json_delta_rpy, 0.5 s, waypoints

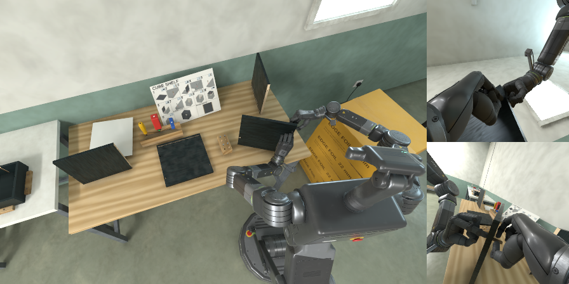R 497 -34 999, -21 56 -80, 29 82 50, 3, tips 19 32 107, 20 56 108, 6 45 63, -10 43 56, -22 42 51. L 462 -21 1001, 88 -42 23, 26 1 -97, 0, tips 21 -44 80, 17 -48 125, 6 -44 74, -10 -40 67, -22 -39 59. Base. Camera -165 449 2033, 51 -3 -86, -9 -100 -2

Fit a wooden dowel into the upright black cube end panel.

{"right": {"position": {"x": 0.1, "y": 0.1, "z": 0.0}, "grip": 0.08, "thumb": {"thumb_x": -1.0, "thumb_y": -1.8, "thumb_z": 0.0}, "index": {"index_x": -1.5, "index_y": 7.3, "index_z": 0.0}, "middle": {"middle_x": 0.0, "middle_y": -1.4, "middle_z": 10.7}, "ring": {"ring_x": 0.1, "ring_y": -2.7, "ring_z": 8.3}, "little": {"little_x": 0.5, "little_y": -2.3, "little_z": 6.4}}, "left": {"position": {"x": 0.3, "y": 0.6, "z": 0.5}, "rotation": {"roll": -0.4, "pitch": 0.1, "yaw": 0.1}, "thumb": {"thumb_x": 0.0, "thumb_y": -0.1, "thumb_z": -0.2}, "index": {"index_x": -1.0, "index_y": -2.0, "index_z": 0.6}, "middle": {"middle_x": 0.0, "middle_y": 0.0, "middle_z": -0.1}, "ring": {"ring_x": 0.0, "ring_y": 0.0, "ring_z": -0.1}, "little": {"little_x": 0.0, "little_y": 0.0, "little_z": -0.1}}, "base": {"forward": 0.1, "left": 0.1, "turn_left": 0.0}}
